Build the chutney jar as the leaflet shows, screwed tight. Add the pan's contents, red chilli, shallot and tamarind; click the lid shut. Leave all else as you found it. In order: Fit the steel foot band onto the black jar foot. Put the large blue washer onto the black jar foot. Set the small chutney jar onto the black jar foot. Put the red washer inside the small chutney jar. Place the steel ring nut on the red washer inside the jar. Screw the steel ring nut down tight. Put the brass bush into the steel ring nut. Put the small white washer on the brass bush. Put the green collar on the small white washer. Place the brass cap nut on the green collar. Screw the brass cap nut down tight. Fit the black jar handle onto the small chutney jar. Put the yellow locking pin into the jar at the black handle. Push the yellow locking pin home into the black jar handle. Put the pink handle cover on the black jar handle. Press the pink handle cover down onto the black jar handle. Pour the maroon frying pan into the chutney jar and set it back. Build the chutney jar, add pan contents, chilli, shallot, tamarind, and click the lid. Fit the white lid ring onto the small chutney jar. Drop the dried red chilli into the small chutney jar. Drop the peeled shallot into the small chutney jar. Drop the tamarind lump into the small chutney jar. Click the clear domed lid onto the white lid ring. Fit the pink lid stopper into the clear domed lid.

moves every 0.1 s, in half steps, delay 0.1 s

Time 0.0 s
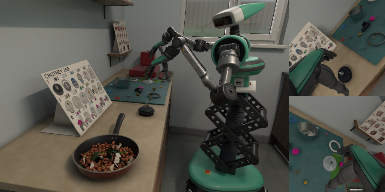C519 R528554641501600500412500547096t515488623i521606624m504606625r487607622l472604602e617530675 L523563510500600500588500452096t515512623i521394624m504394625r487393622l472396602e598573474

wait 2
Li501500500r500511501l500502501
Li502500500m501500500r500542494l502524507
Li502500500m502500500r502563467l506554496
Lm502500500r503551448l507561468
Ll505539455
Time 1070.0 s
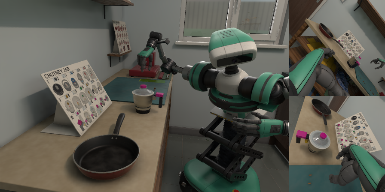C519 R505559552499600500436499423034t514513624i515580625m506544574r490541566l479540559e549566627 L609586442446504584584498554096t515522618i521385619m504384620r487384617l472388596e714536445

hold
hold
hold
hold
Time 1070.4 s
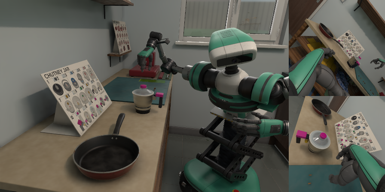C519 R505559552499600500436499423034t514513624i515580625m506544574r490541566l479540559e549566627 L609586442446504584584498554096t515522618i521385619m504384620r487384617l472388596e714536445

hold
hold
hold
hold
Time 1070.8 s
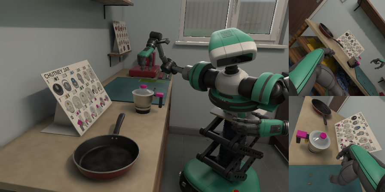C519 R505559552499600500436499423034t514513624i515580625m506544574r490541566l479540559e549566627 L609586442446504584584498554096t515522618i521385619m504384620r487384617l472388596e714536445

hold
hold
hold
hold
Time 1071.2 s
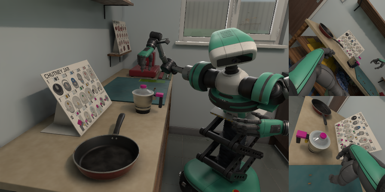C519 R505559552499600500436499423034t514513624i515580625m506544574r490541566l479540559e549566627 L609586442446504584584498554096t515522618i521385619m504384620r487384617l472388596e714536445

hold
hold
hold
hold
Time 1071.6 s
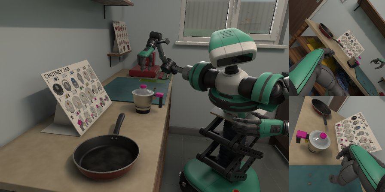C519 R505559552499600500436499423034t514513624i515580625m506544574r490541566l479540559e549566627 L609586442446504584584498554096t515522618i521385619m504384620r487384617l472388596e714536445

hold
hold
hold
hold
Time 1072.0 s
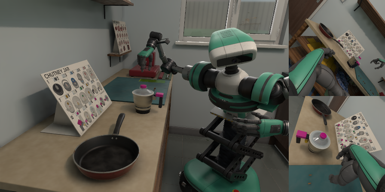C519 R505559552499600500436499423034t514513624i515580625m506544574r490541566l479540559e549566627 L609586442446504584584498554096t515522618i521385619m504384620r487384617l472388596e714536445

hold
hold
hold
hold
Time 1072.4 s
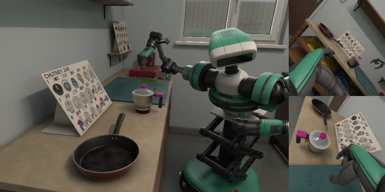C519 R505559552499600500436499423034t514513624i515580625m506544574r490541566l479540559e549566627 L609586442446504584584498554096t515522618i521385619m504384620r487384617l472388596e714536445

hold
hold
hold
hold
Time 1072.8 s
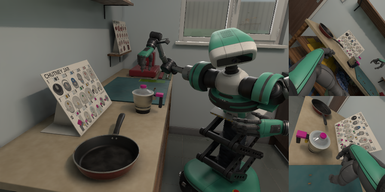C519 R505559552499600500436499423034t514513624i515580625m506544574r490541566l479540559e549566627 L609586442446504584584498554096t515522618i521385619m504384620r487384617l472388596e714536445

hold
hold
hold
hold
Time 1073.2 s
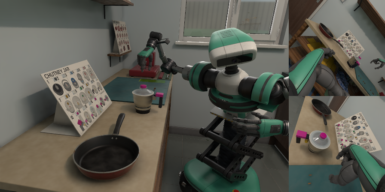C519 R505559552499600500436499423034t514513624i515580625m506544574r490541566l479540559e549566627 L609586442446504584584498554096t515522618i521385619m504384620r487384617l472388596e714536445

hold
hold
hold
hold
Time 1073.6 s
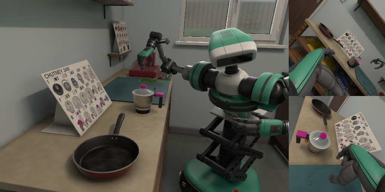C519 R505559552499600500436499423034t514513624i515580625m506544574r490541566l479540559e549566627 L609586442446504584584498554096t515522618i521385619m504384620r487384617l472388596e714536445

hold
hold
hold
hold
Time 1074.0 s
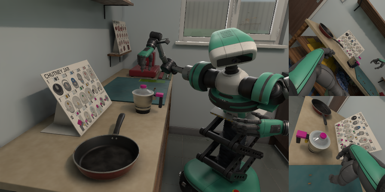C519 R505559552499600500436499423034t514513624i515580625m506544574r490541566l479540559e549566627 L609586442446504584584498554096t515522618i521385619m504384620r487384617l472388596e714536445

hold
hold
hold
hold
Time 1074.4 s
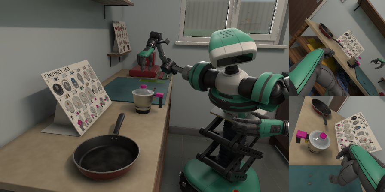C519 R505559552499600500436499423034t514513624i515580625m506544574r490541566l479540559e549566627 L609586442446504584584498554096t515522618i521385619m504384620r487384617l472388596e714536445

hold
hold
hold
hold
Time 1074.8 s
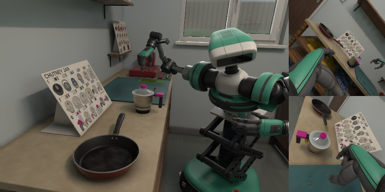C519 R505559552499600500436499423034t514513624i515580625m506544574r490541566l479540559e549566627 L609586442446504584584498554096t515522618i521385619m504384620r487384617l472388596e714536445

done
